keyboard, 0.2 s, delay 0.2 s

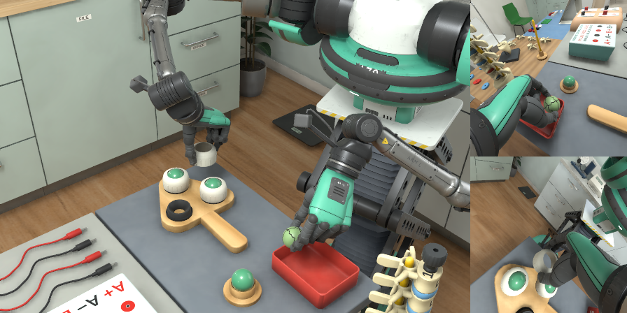R -60 673 964, 0 100 0, 59 0 81, 50, tips 15 12 124, 23 77 126, 7 78 125, -10 43 57, -22 42 52. L 115 686 723, -43 90 9, 10 -5 99, 21, tips 16 -21 124, 15 -70 126, 7 -45 62, -10 -43 56, -22 -41 51. Base. Camera 767, 1 58 81, 100 -1 0

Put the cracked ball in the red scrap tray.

R> x15 L> d8 f3 s5 q2 l1 x15
